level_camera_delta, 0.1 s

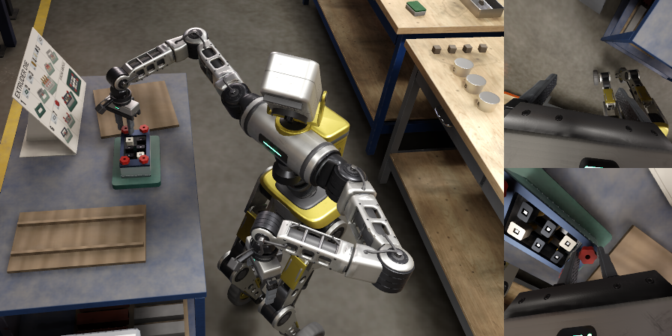R -368 1221 1391, 0 100 0, -88 0 47, 34. L 87 1139 739, 0 100 -1, -38 1 93, 110. Base. Camera 1320, 4 71 71, 100 -6 0

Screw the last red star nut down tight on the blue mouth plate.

R500498500500501500508 L500500500
